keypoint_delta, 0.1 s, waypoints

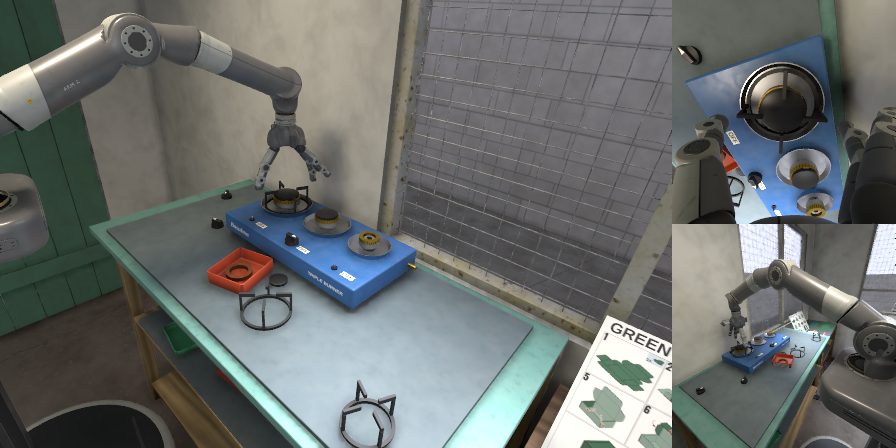R -130 476 1146, 1 100 0, 89 -1 45, 152, tips 0 -89 177, 30 121 160, 0 87 178, -30 124 158. Base. Camera 1515, 2 48 88, 100 -5 0

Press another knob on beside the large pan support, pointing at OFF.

R493497505514500507486500492t500511500i500504497m500489500r500501500 B500500501
